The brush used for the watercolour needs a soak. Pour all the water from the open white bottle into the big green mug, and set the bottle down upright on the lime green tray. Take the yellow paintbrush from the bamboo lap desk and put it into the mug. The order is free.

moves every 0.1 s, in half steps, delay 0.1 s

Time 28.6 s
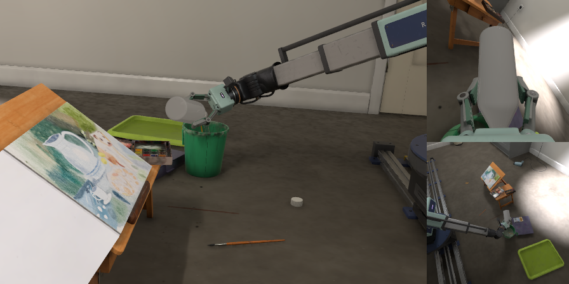C518 R492605636417531453446433551066e557576649

R502490507487500506500
R502490507487500506500
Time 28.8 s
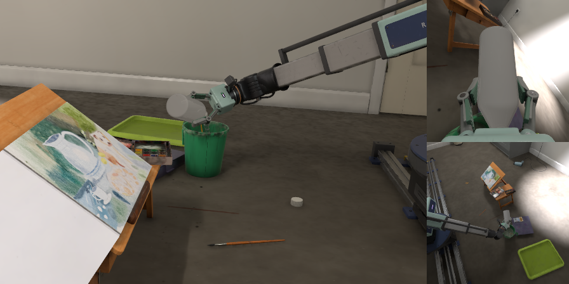C518 R492604637417528452447434553066e557577649

R504490508485500505500
R504490508485500507500
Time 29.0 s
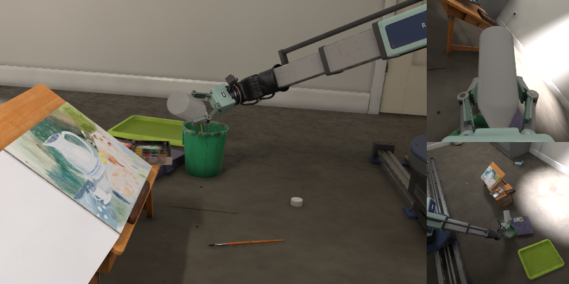C518 R492603637416524451449435556066e557578651

R504490508486500508500
R504490508486500508500
